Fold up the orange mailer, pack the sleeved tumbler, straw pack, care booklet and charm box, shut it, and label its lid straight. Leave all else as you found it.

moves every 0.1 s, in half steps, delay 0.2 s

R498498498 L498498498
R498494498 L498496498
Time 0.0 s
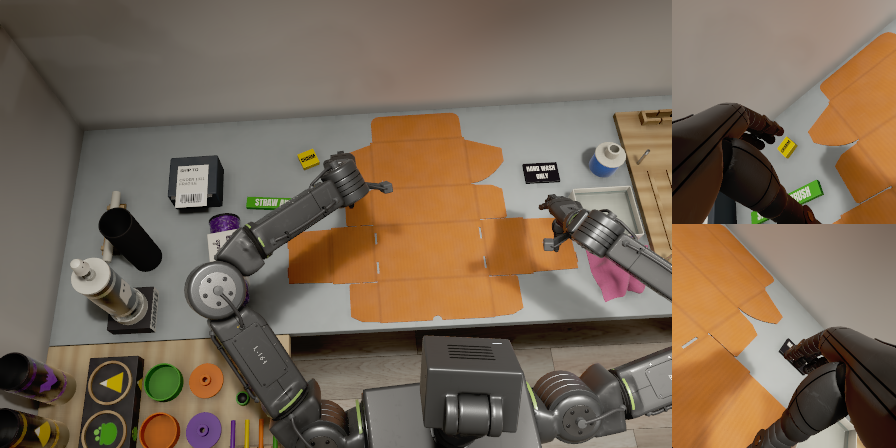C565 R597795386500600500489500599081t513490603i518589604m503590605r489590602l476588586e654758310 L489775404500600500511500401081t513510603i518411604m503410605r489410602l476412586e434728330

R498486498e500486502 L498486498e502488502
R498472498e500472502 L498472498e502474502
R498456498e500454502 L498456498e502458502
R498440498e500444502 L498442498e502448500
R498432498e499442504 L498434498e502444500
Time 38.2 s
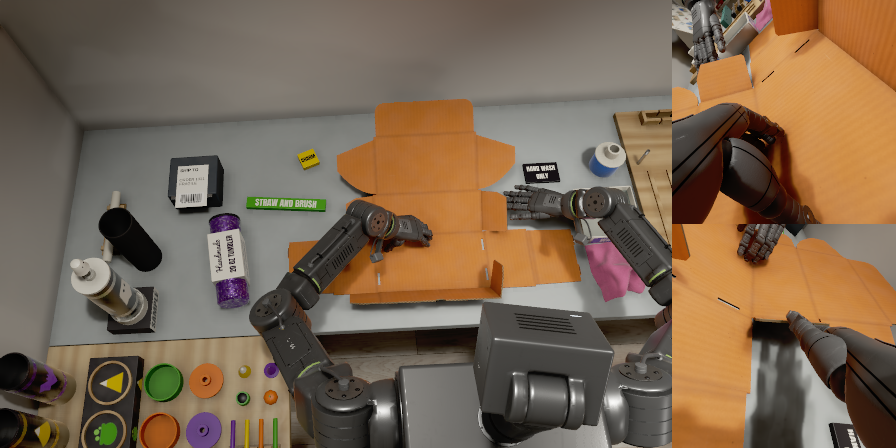C565 R596823403493600507411491544022t547587562i521619584m503626590r485619585l466603572e643766325 L523828390501600502401501484081t512510603i518412605m503411606r489410602l476412586e456773330

R438480495490490481500i503503493 Lm497497501
R435492507488490479500i503503493m500499500
R437504517490492478500i503502494m500503496 Lm497496501
R440518522490494481500i503502495
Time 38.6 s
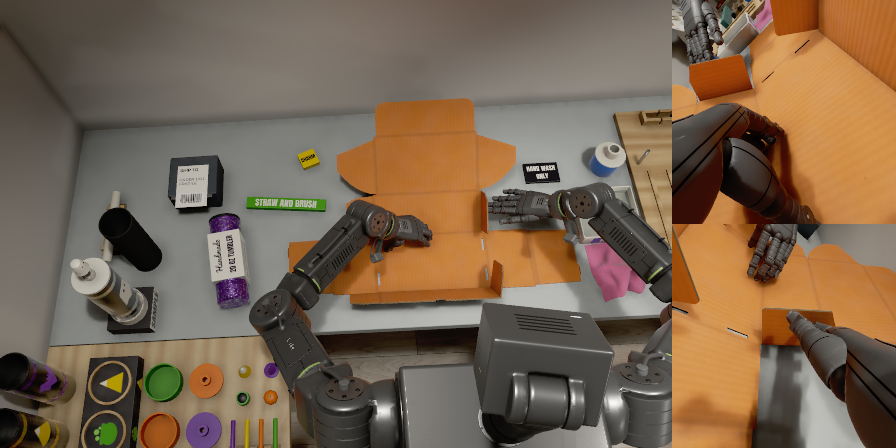C565 R588818399500600501409499541023t547587562i522621581m503626589r485619585l466603572e644763326 L523828390501600502401501484081t512510603i518412605m503411606r489410602l476412586e456773330

R446530523493496484500i500500502 Lm497497501
R454544523494498489500i498499504m502505493
R463550521496500491500m502505493
R476542515i499498503
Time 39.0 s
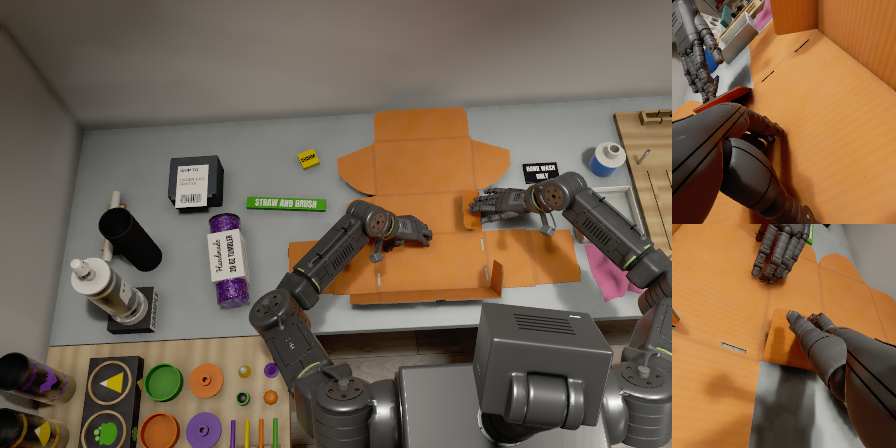C565 R579821401510599496408510538024t547587562i524623577m502626590r485620585l466603572e636764334 L523828390501600502401501484081t512510603i518412605m503410605r489410602l476412586e456773330

R490522510m502504494r500499500
R509492498502498502500m501503494
R525462487503496507500m500503495
R538442477504494509500i500500501m500502495r500504495
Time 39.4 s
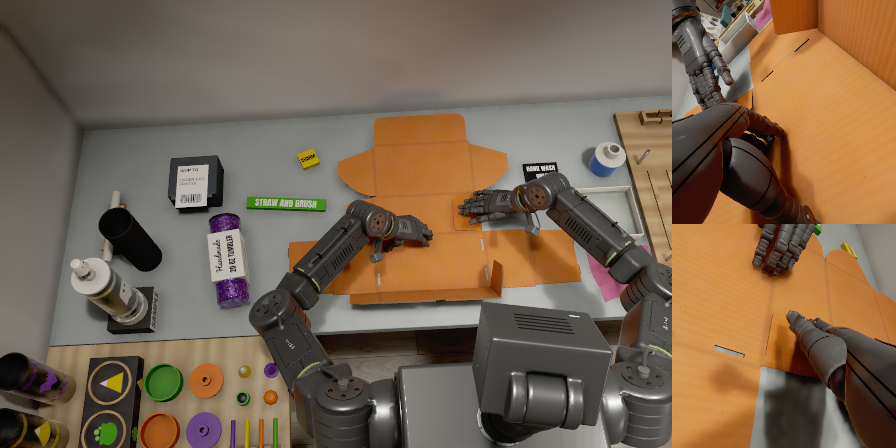C565 R576826403513599495409514538025t547587562i523621581m505628587r486618586l466603572e630766337 L523828390501600502401501484081t512510603i518412605m503410605r489410602l476412586e456773330

R541434472504492511500m500502495
R540428468504488511500m500502495
R539426463503486513500i500500499m500502496
R537422459503482513500i500501498m500501499r499503496
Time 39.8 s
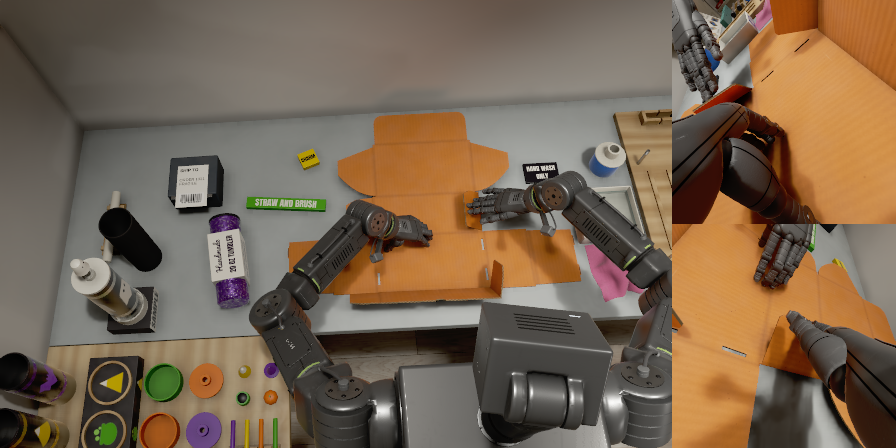C565 R581817400508600498407508535025t547587562i523621581m504629585r486618586l466603572e637764334 L523828390501600502401501484081t512510603i518412605m503410605r489410602l476412586e456773330

R533426458501482513500i500500499m499500499
R525446469502486509500i500500501m499500500
R514470483
hold
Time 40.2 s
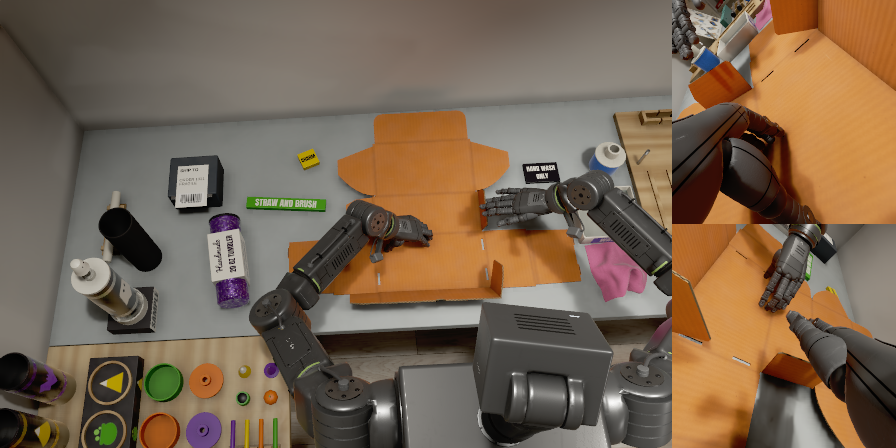C565 R586805394502600500404501527025t547587562i523621580m504629585r485619585l466603572e646759328 L523828390501600502401501484081t512510603i518412605m503410605r489410602l476412586e456773330

Ri500500499
Ri500501499
Ri500500499m500500499
Ri500499501m500499500r500504496 Lm496498503
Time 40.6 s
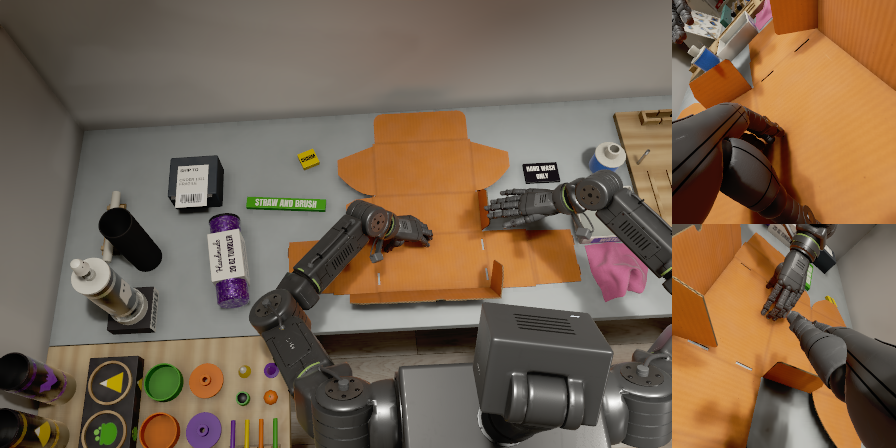C565 R587803392500600501403500525025t547587562i523621581m503629585r485619585l466603572e648758326 L523828390501600502401501484081t512510603i518412605m503410605r489410602l476412586e456773330

Rt509493503i499495505m500498502
Rt519472518i498489512m500489510r501497503l501499501
Rt512447532i496476519m500480515r502488511l503495506
Rt483428538i496475517m500469515r503478516l507490511
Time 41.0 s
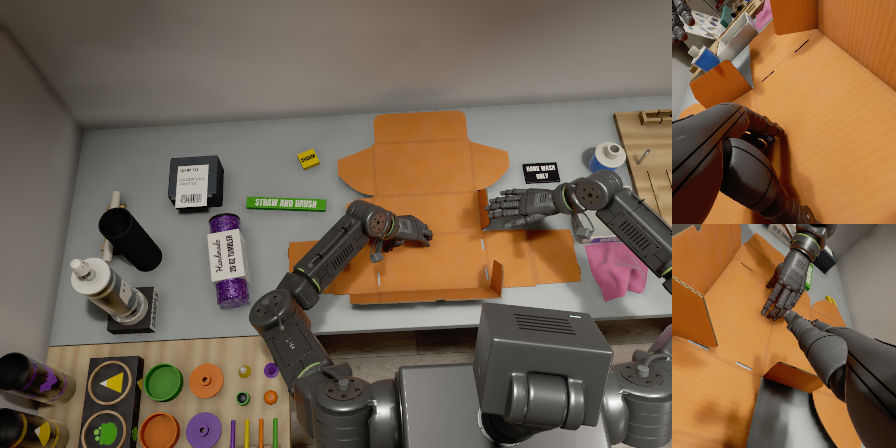C565 R587803392500600501403500525027t551584564i522618584m503628587r485622582l466603572e648758326 L523828390501600502401501484081t512510603i518412605m503410606r489410602l476412586e456773330

Rt451428525i497483510m500472510r503480513l508489511 Lm497498501
Rt458452510i499492504r502483508
Rt472475499r501489504l503496503
Rt488491497l502497502 Lm497498502
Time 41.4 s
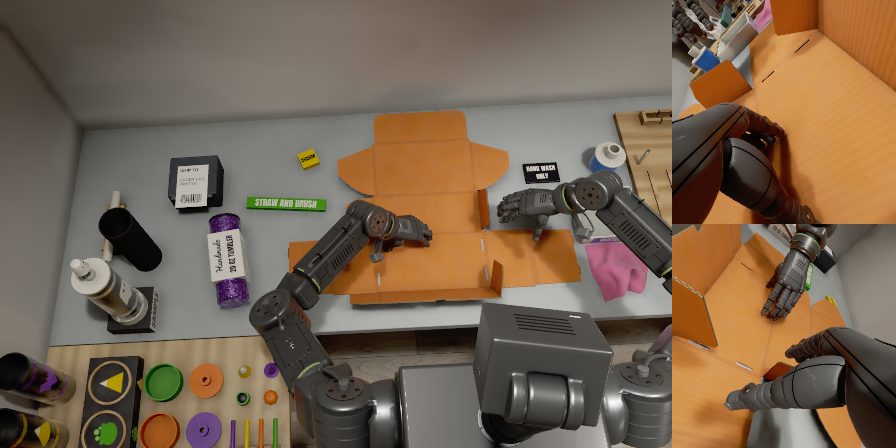C565 R587803392500600501403500525075t532505606i518591604m503594604r489599599l474593582e648758326 L523828390501600502401501484081t512510603i518412605m503410605r489410602l476412586e456773330

R496502501
R464500488498502500500e494498507
R427498476498504498500t499499500
R395496463497506495500
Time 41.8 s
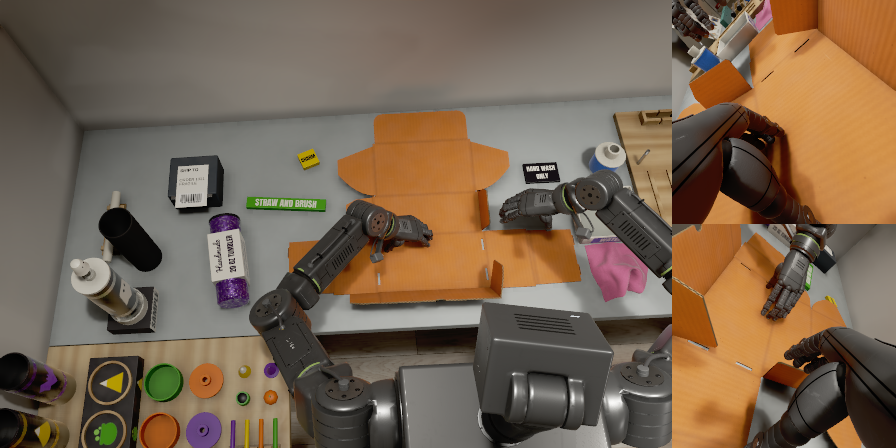C565 R586803392500600501403500525081t513490603i518589604m503590605r489591602l477586587e648758326 L523828390501600502401501484081t512510603i518412605m503410605r489410602l476412586e456773330

R380496458497508495500
R376496457497508495500 Lm497497502
R378502458499508496500
R394526461499506496500
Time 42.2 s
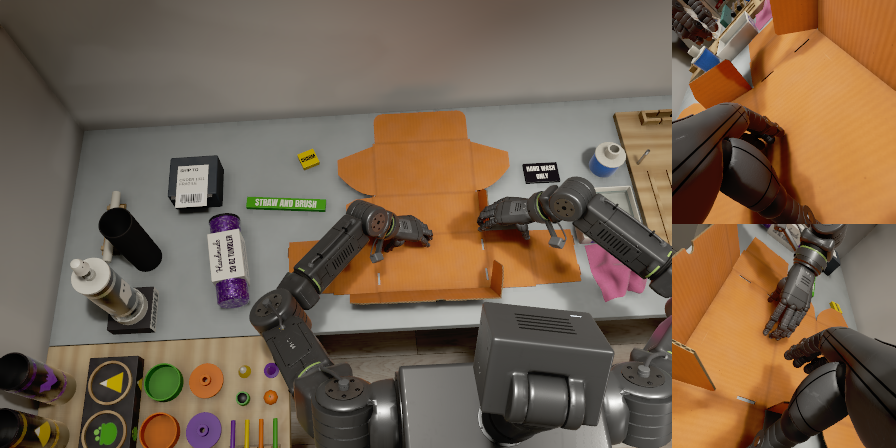C565 R571802386503600499404503528081t513489603i518589604m503590605r489591602l477586587e645759329 L523828390501600502401501484081t512510603i518412605m503410605r489410602l476412586e456773330

R411552467
R436578474
R455596480
R470604485
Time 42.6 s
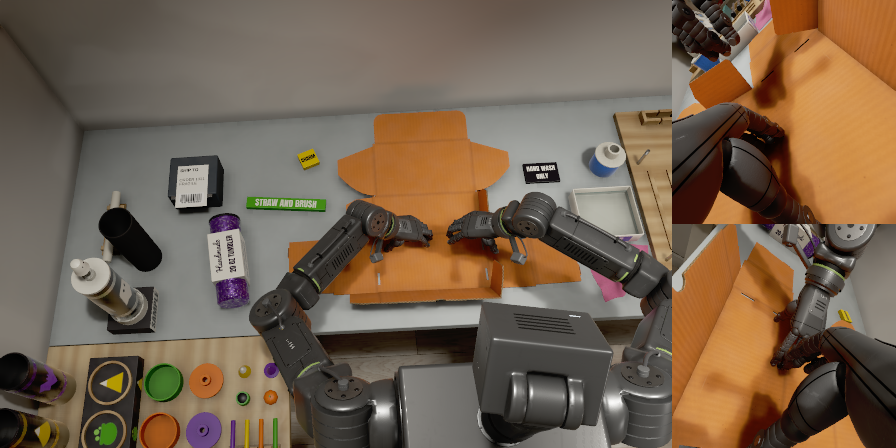C565 R555806379505600499405505531081t513489603i518589604m503590605r489591602l477586587e637764333 L523828390501600502401501484081t512510603i518412605m503410605r489410602l476412586e456773330

R476606489 L498524500
R483590492 L496500499495496513500
R493572496 L490472498495494513500e483478511
R498556500 L477440491496490511500m497499502
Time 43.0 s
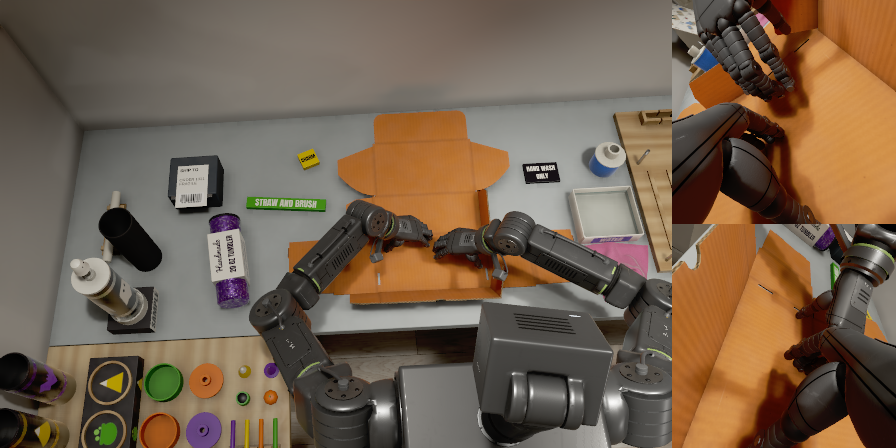C565 R550821377505600498405505531081t513489603i518589604m503590605r489591602l477586587e632771331 L522828390500600501401501484081t512510603i518412605m503410605r489410602l476412586e456773330

R500546498 L463408482499486506500
R503538495500502498500 L444388466500484500500m502502499
R503534495 L430384456501482496500m502500499
Rm499500503 L416388453499478494500m502502499
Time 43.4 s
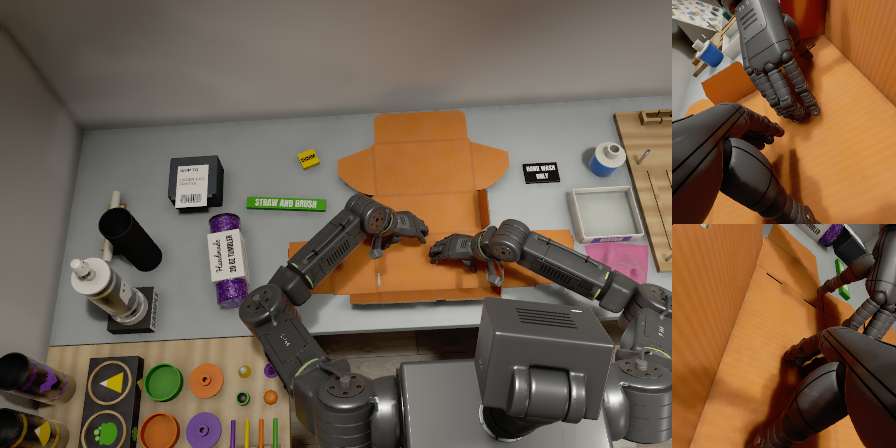C565 R549828377502600500405502531081t513489603i518589604m504589603r489591602l477586587e630774329 L519819388496600500402496479081t512510603i518412605m501408607r489410602l476412586e451769331

L407398445495476493500m501501499
Rm499499504 L397418435491474492500
L390442423487472493500
Rm499499505 L383460418483472492500
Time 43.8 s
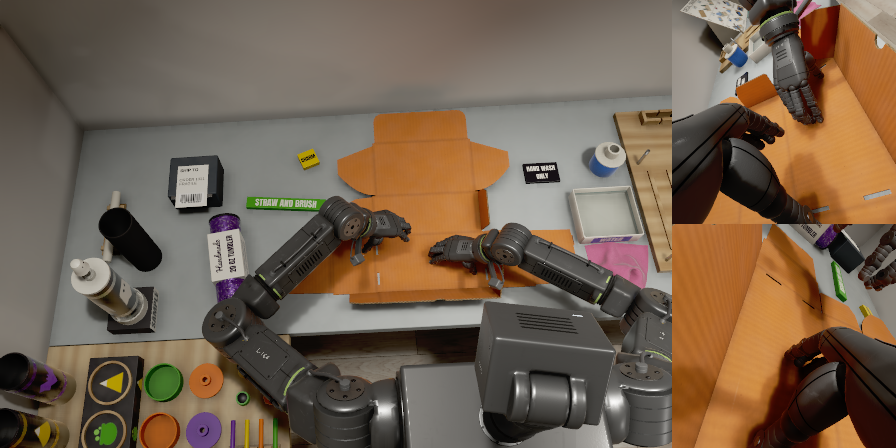C565 R549829377500600502405500532081t513489603i518589604m504590602r489591602l477586587e630775328 L507802381499600500406499467081t512510603i518412605m503410606r489410602l476412586e437762323

L380472413481470492500
Rm499500505 L376478412481470492500
Rt500501501m499501505 L383480416481470492500
L413486438485478495500
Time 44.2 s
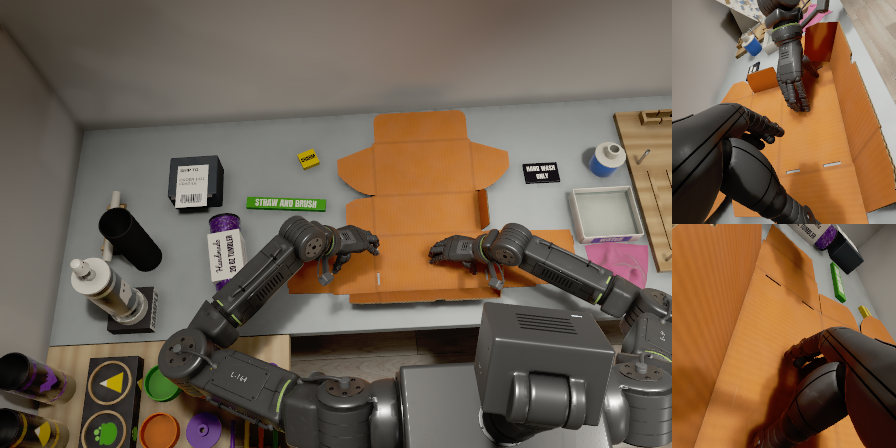C565 R549828377500600502405499532081t513489603i518589604m503589604r489591602l477587586e630775328 L490796367504600493412500453081t512510603i518412605m503410605r489410602l476412586e422752307

hold
Rm500502503 L478498489
hold
hold
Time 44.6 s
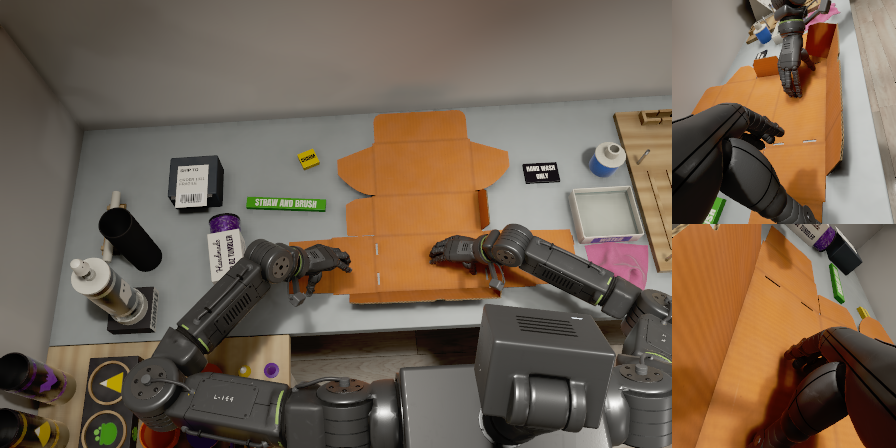C565 R549828377499600502405499532081t513490603i518589604m503589606r489591602l477587586e631775328 L477793357508599487418500443081t512510603i518412605m503410605r489410602l476412586e413738292

L497502503
Rm499502502
hold
Lt515493502i501495498m500498500
Rm499503501 Lt540468497i502486493m500488497r499494498l499499499
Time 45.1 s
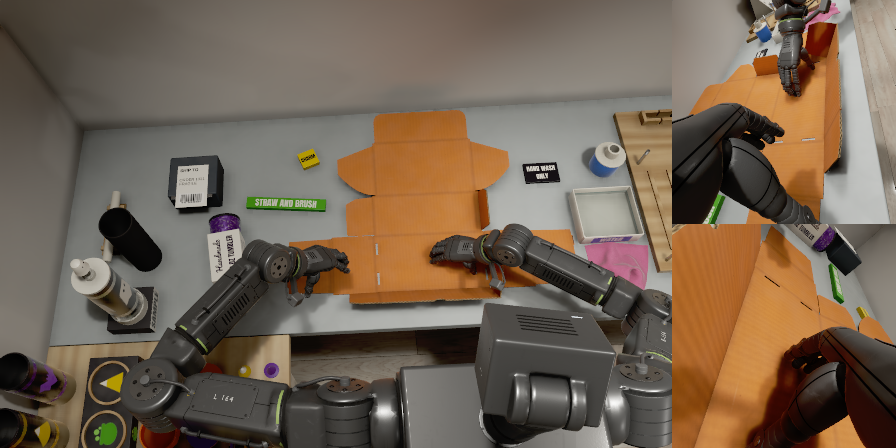C565 R549828377499600503405498532081t513490603i518589604m503589606r489591602l477587586e631775328 L477793357508599486418499443081t512510603i518412605m503410605r489410602l476412586e413737291

Lt549442483i504474484m500478493r498483492l497497498
Lt531426466i504473480m501469485r497478488l494491493
Lt496432462i503479481r497478485l491484486
Lt481457475i501491490m500487490r498488490l493488489
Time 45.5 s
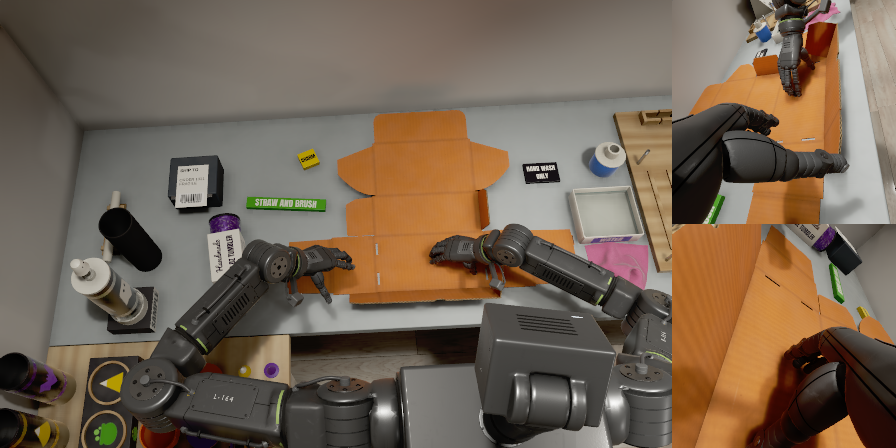C565 R549828377499600502405498532081t513490603i518589604m503589605r489591602l477587586e631775328 L477793357508599486418499443064t561469595i520394595m503392601r488398597l475412586e413737291

Rt500499500 Lt487482489m500493493r499492492
Lt492494497r499495495
L498506500t495498499l499498498
L495526474495494497500t496498499r500499499
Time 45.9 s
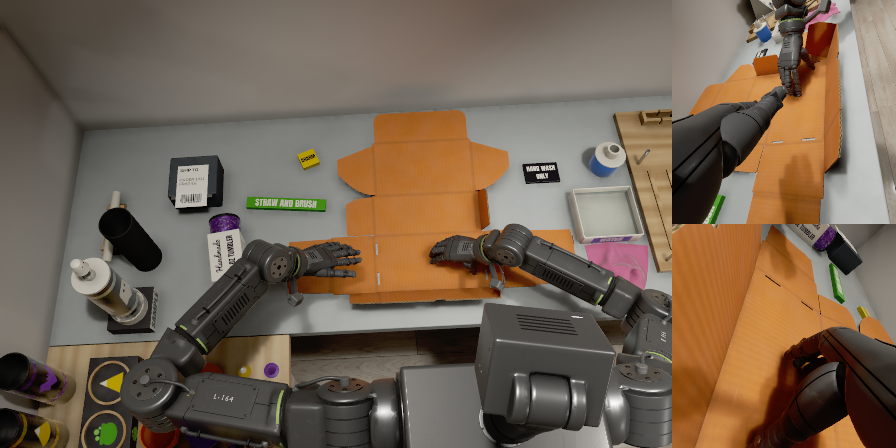C565 R549828377499600502405499532081t513489603i518589604m503589605r489591602l477587586e631775328 L477793357508599486418499443025t551415564i522382585m504372587r486380584l467398574e413737291

L491548445487488493500
Rm499503502 L487566419483482492500
L485574409480480490500
L486576405480480490500
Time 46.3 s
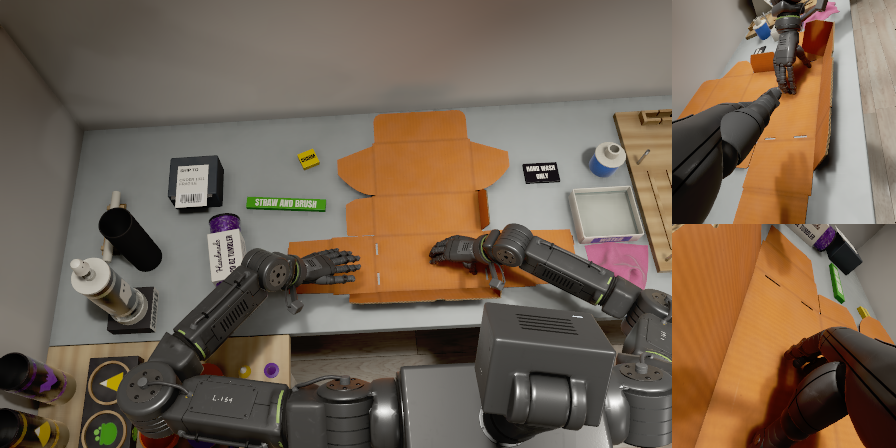C565 R549828377499600502405498532081t513489603i518589604m503589605r489591602l477587586e631775328 L476797352511598483420499440024t546413563i522382585m504371586r485378582l466397572e412735289

L486578403480480490500
Rm500503502 L487578407480478490500
L490578414480478490500
L499572449481482492500
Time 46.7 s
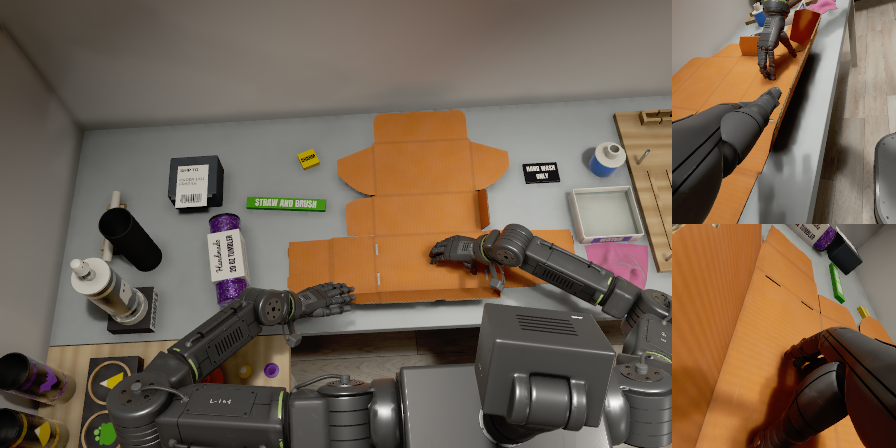C565 R549828377499600502405499532081t513489603i518589604m503590605r489591602l477587586e631775328 L475809336518595475426497432024t546413562i522382585m504371586r485378582l466397572e411729283

L509562488483486492500
Rm500503502 L518554522487490495500
L521546543489492496500i501497497
L524544552493494496500
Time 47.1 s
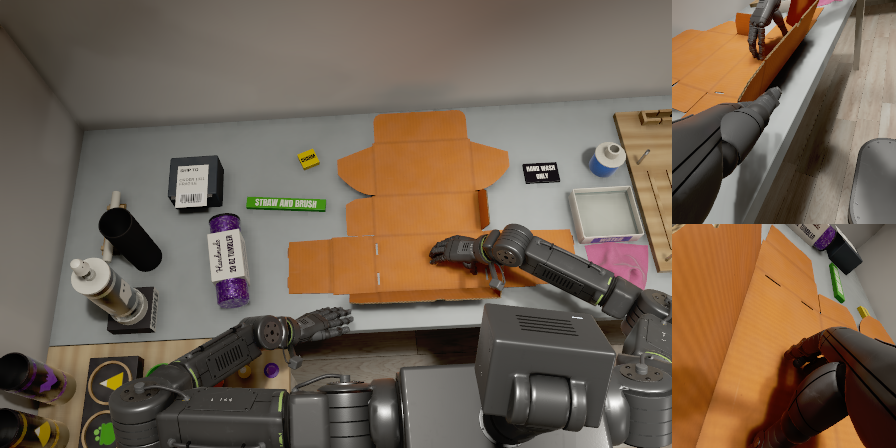C565 R549828377499600502405499532081t513489603i518589604m503590605r489591602l477587586e631775328 L475819328526591469433494426024t546413562i522382585m504371586r485378582l466397572e411730282

L525538556491494496500
Rm499504502 L522514558481492492500
L520486561470490485500i500499499e516542538
L520464561463488482500
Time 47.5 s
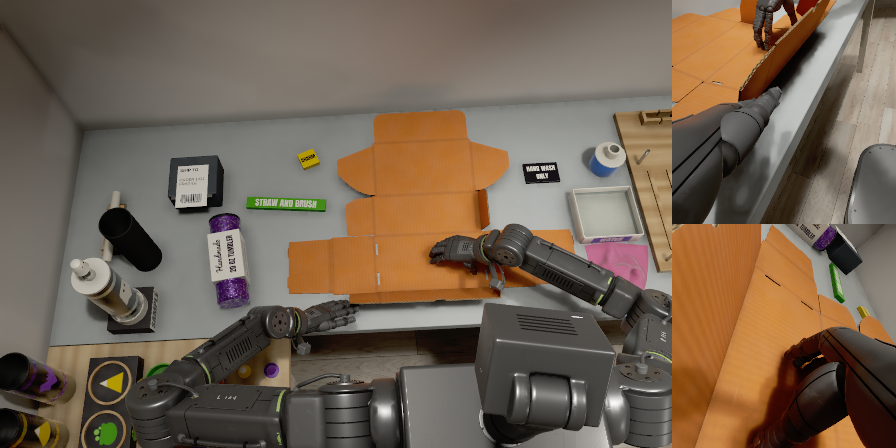C565 R549828377499600502405499532081t513489603i518589604m503590605r489591602l477587586e631775328 L479825335529589465436491424025t546413562i523380582m504371586r485378582l466397572e413741286

L520456559457488481500i500499499
L525454556455490482500
L530456553452494484500
L535456548452494486500i500502501
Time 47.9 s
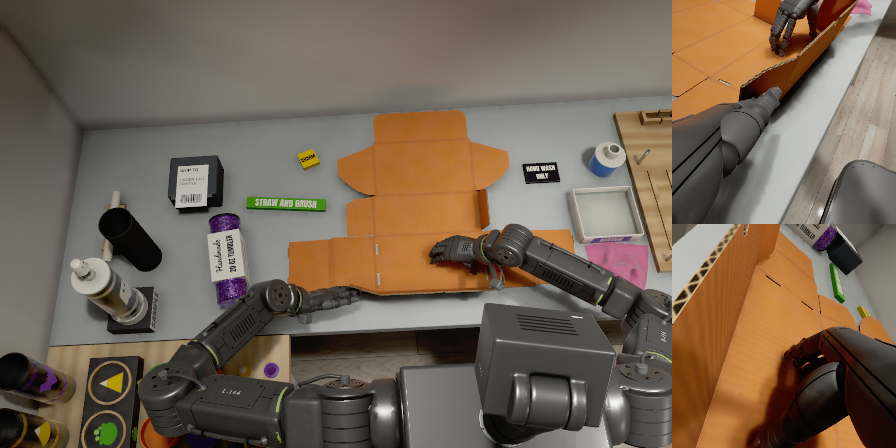C565 R549828377499600502405499532081t513489603i518589604m503590605r489591602l477587586e631775328 L482820343540577451439482423024t546413562i523379581m503373588r485378582l466397572e416748291

L542460542452492486500i500501501m501498497
L548462535452490488500i501500499m501498497
L553466528451490490500i502497496m502498497
L559472521451490492500i504495494m501499499
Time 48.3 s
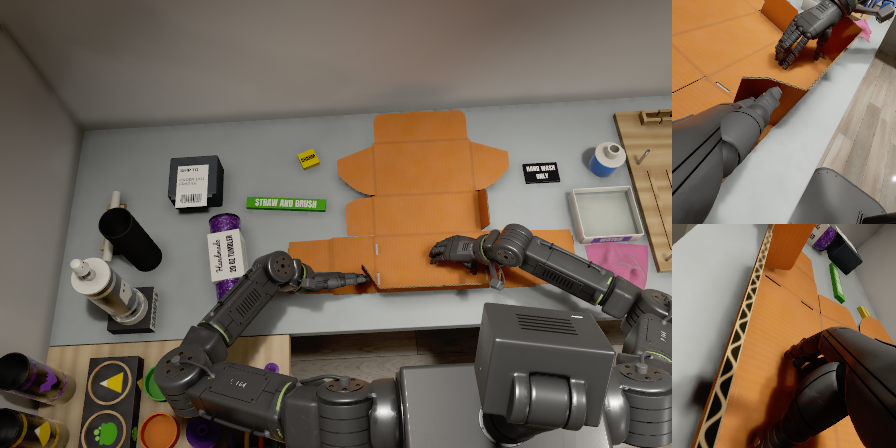C565 R549828377499600502405499532081t513489603i518589604m503589605r489591602l477587586e631775328 L488813349547559435440467427023t546413562i520383585m503372586r485378582l466397572e420754299

L565478512452490494500m500500501
L567486504454494496500i504497496
L564494495459498499500i503499499
L556506485467504499500i502499499
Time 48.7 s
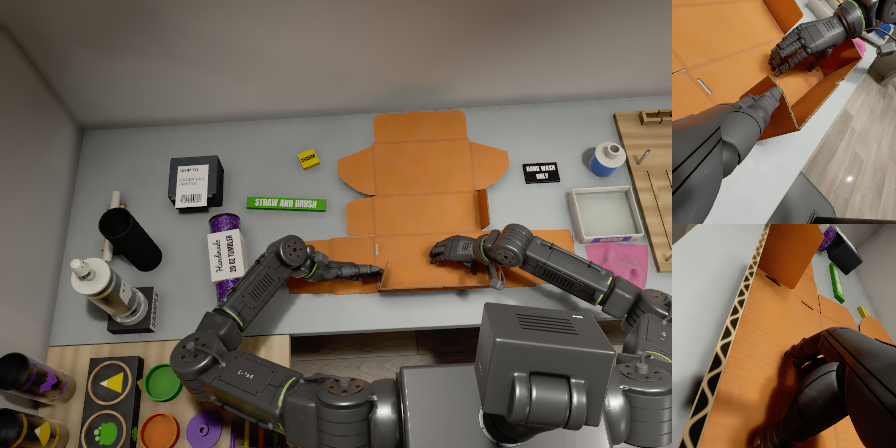C565 R549828377499600502405499532081t513489603i518589604m503590605r489591602l477587586e631775328 L497808352554538425442452434026t546413562i522379580m504370585r485378582l466397572e424758307

L547512479475508501500i499501501m500502501
L532514482484508501500i498502502
Rm500505503 L514510491494506501500m500501500
L492508510508504500500
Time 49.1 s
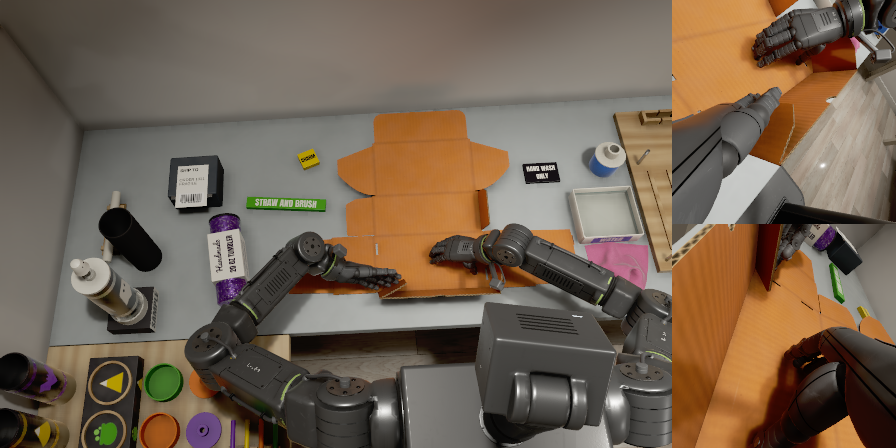C565 R549828377499600502405499532081t513489603i518589604m503590605r489591602l477587586e631775328 L506808349553525419441441444025t546413562i524379580m503371586r485378582l466397572e429762312

L469510528523504499500
L456512544531506498500
Rm499504501 L446514550537506498500m500499500
L443514547539508498500
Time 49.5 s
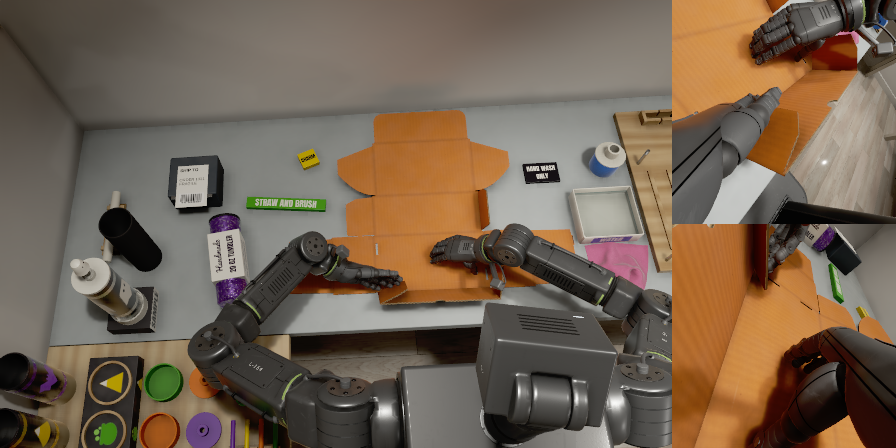C565 R549828377499600502405498532081t513489603i518589604m504590606r489591602l477587586e631775328 L505809350551529419440444443025t546413562i523380581m504372585r486378581l466397572e430763312

L441514538541510501500
Rm499504501 L441514528542514503500
Rm499504501 L441514520542516503500
L439514516542518505500
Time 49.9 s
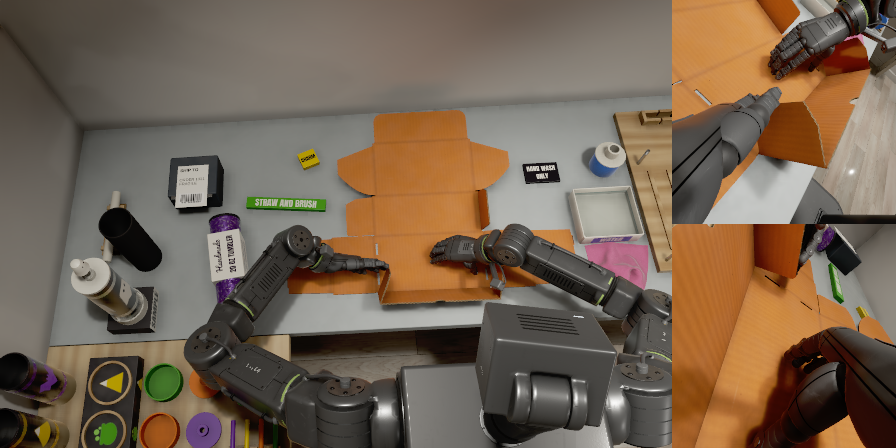C565 R549828377499600502405498532081t513489603i518589604m504590606r489591602l477587586e631775328 L496811357547545424437457435025t546413562i523380581m504371585r486378582l466397572e429762312

Rm498504501 L440514514542518505500e477478483
L440514514542520505500
L442514514540518504500
Rm499504501 L457510511528514504500
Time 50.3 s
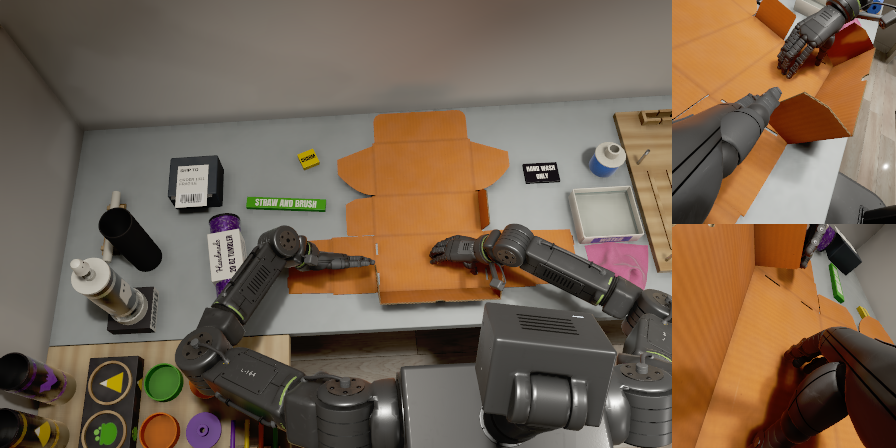C565 R549828377499600502405498532081t513489603i518589604m503590605r489591602l477587586e631775328 L487814359539563433432471433025t546413562i523380581m504371585r486378582l466397572e426759309

hold
hold
Rt500501500
hold
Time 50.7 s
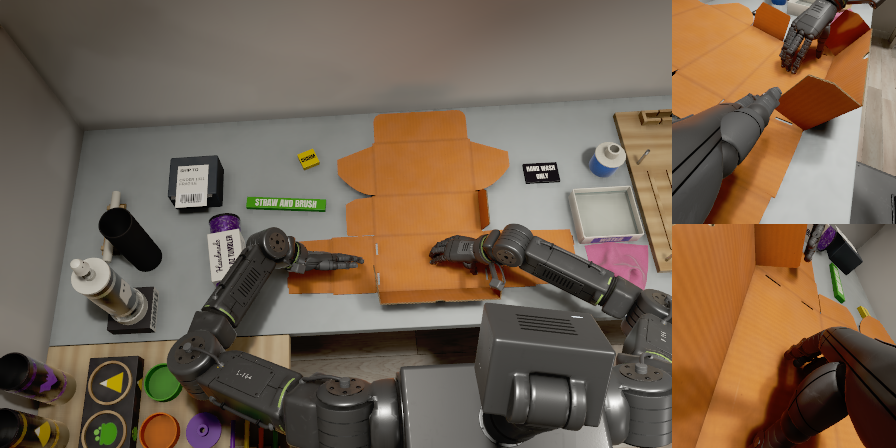C565 R549828377499600502405499532081t513489603i518589604m503590604r489591602l477587586e631775328 L480815360534573441428479434025t546413562i523380581m504371585r486378582l466397572e424757307

L500502502500500500500
hold
hold
Rm499504503
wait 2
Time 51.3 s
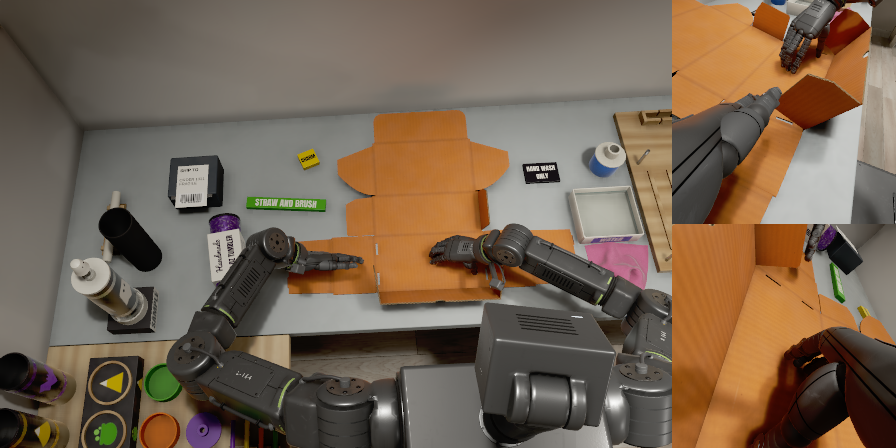C565 R549828377499600502405499532081t513489603i518589604m503590605r489591602l477587586e631775328 L480815360533574441428479434025t546413562i523380581m504371585r486378582l466397572e424757307

Rm499504502
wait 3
L481506521514504503500
L464510535529506506500
L448514550541508509500
L441516555547510510500
L440516559549510510500
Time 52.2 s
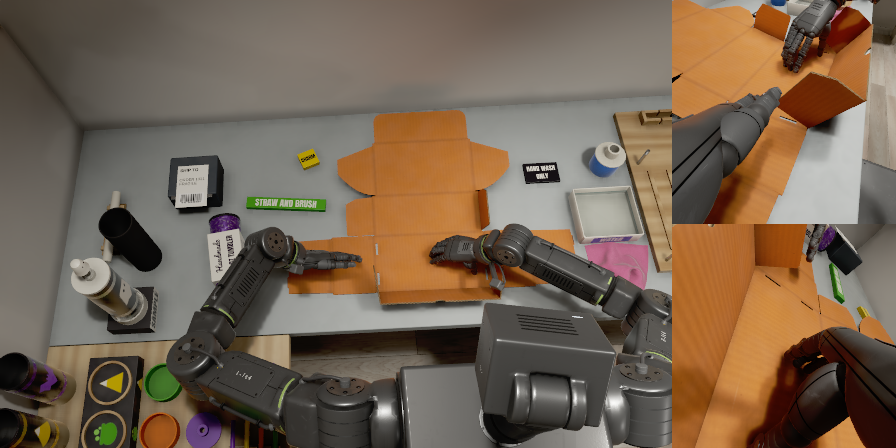C565 R549828377499600502405498532081t513490603i518589604m503590605r489591602l477587586e631775328 L478816362531577444427482434025t546413562i523380581m504371585r486378582l466397572e423757307

L442516563548512512500
L447518568548512512500
L453520576546514514500
L467526589546516516500
